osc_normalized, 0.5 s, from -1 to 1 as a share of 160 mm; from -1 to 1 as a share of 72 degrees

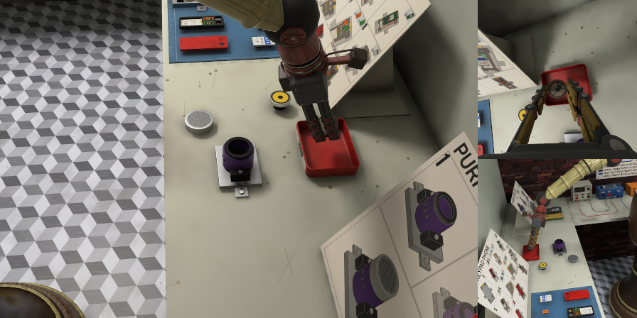R 815 255 80, 33 23 -91, 4 -97 -23, 43. Camera 685 -404 703, -3 66 -75, 100 7 2

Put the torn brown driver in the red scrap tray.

[0.024, -0.001, -0.194, -0.002, 0.002, -0.006, 0.44]
